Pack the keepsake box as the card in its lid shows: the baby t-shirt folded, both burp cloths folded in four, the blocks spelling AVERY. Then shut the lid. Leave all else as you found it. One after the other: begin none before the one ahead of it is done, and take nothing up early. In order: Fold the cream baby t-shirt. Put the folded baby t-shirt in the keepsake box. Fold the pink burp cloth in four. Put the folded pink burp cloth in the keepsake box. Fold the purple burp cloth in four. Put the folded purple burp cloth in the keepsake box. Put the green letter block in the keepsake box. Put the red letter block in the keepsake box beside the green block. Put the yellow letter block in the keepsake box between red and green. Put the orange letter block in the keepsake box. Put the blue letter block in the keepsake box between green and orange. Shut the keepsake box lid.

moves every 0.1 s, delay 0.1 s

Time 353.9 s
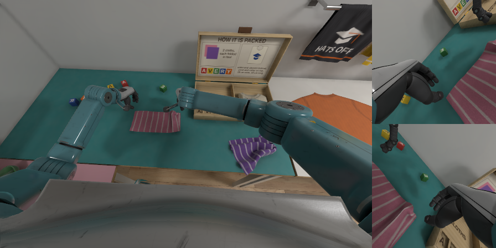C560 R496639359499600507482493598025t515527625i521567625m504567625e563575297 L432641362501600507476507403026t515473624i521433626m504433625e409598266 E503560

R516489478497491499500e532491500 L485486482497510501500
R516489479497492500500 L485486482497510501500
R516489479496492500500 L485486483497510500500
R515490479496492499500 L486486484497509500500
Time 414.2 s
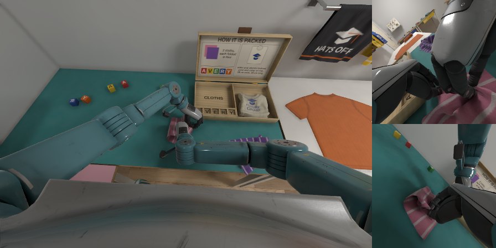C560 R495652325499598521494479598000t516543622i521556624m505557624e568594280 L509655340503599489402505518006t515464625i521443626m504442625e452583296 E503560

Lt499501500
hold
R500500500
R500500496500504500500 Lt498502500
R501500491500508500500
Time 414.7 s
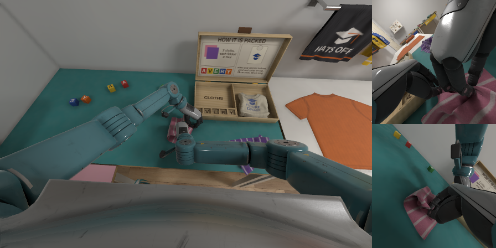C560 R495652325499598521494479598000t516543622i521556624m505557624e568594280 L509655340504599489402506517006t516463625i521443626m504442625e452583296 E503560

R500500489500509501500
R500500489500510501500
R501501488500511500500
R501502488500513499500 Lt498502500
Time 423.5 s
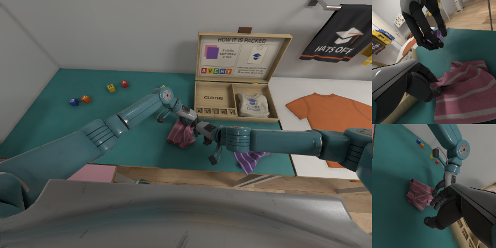C560 R518639314496600506439493579033t515523624i521571626m504571626e605576279 L504654340503600500400503508008t516461621i520440623m504436624e437590290 E503560

Lt500497499
Lt500497500i500503500m500503500
Lt501496499i500504499m500503499
L500501500t501495499i500505499
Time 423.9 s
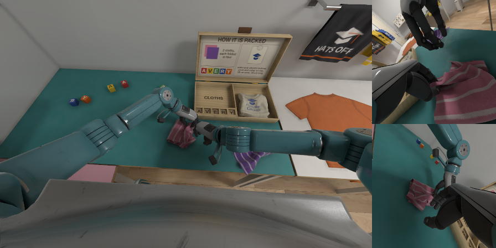C560 R518639314496600506439493579033t515523624i521571626m504571626e605576279 L504654340503600500400503508002t516458621i521443624m504441624e437590290 E503560

Lt501494499m500503500
hold
Lt501494498i500506498m500502500
Lt501493498i500507498m500503500
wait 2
Lt501492497i499508497m500503499
hold
Rt501501500i500499500m500499500 L500499500
L499494500
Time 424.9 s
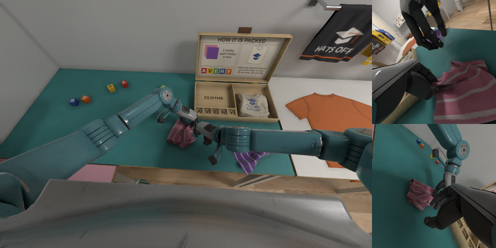C560 R518639314496600506439493579033t515523624i521571626m504571626e605576279 L504655340503600500400503508000t515458622i521443624m504445624e438590290 E503560

R500500500500501500500 L497489500500499500500
R499500500 L496486500500498500500
R499500501500501501500i500499500m500499500 L494486500500497500500
R497503502500503500500t500501500 L491486501500495500500
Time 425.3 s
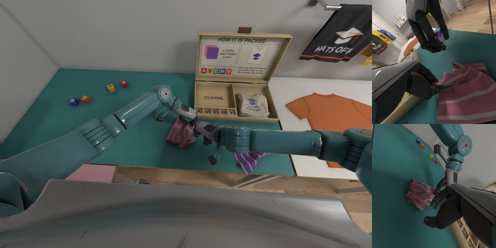C560 R517639314496600506440493580031t515524624i521570626m504570626e604576279 L503651340503600500400503506000t515458622i521443624m504445624e435590290 E503560

R495505504500504500500 L487486502500492500500
R493505504500505500500 L485486502500491499500
R493505504500505500500i500499500 L484487502500491499500
R493507505500505500500t500501500 L484490502499490500500
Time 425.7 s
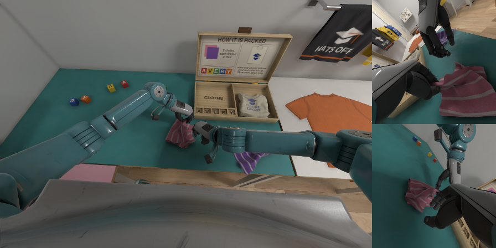C560 R516641316496600506445493583029t515524624i521569625m504569626e602579279 L498644340504600501400504496000t515458622i521443624m504445624e427590288 E503560

R493507506499505500500 L483494502499489500500
R492507505499504499500 L483496502500488500500
R493506504499504499500 L484497502500489500500
R496504502 L490497501500493500500
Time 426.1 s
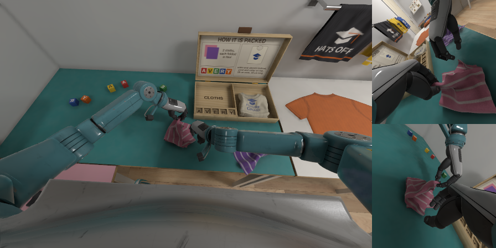C560 R512644318497600505450494587028t515525624i521568625m504569626e597582280 L491641341504600501402504480000t515458622i521443624m504445624e419591284 E503560

R499501501
hold
hold
R498505501500501500500
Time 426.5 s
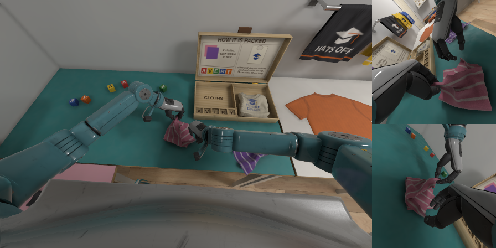C560 R511645318498600505452495588028t515525624i521568625m504569626e595583280 L488640341504600501404504473000t515458622i521443624m504445624e417591283 E503560

R497511501499502500500
R497513501499503499500
R497512501499503499500
R497513500
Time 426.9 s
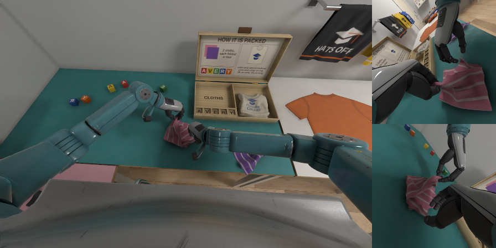C560 R510648319498600504455496589028t515525624i521568625m504569626e593585280 L488640341504600501404504474000t515458622i521443624m504445624e417591283 E503560

R499514500500502500500
R500510500e497502499
hold
hold
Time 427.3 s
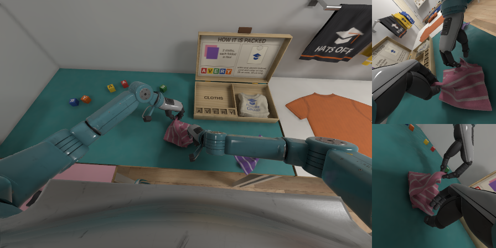C560 R510653319499600503457497590028t515525624i521568625m504569626e590587279 L488640341504600501404504474000t515458622i521443624m504445624e417591283 E503560

hold
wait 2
R500499499
hold
hold
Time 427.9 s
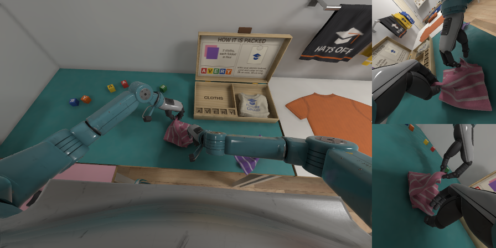C560 R510653319499600503457497590028t515525624i521568625m504569626e590587279 L488641341504600501404504474000t515458622i521443624m504445624e417591283 E503560

hold
R500501500
R500503500
R499505500
R499505500
R500504500
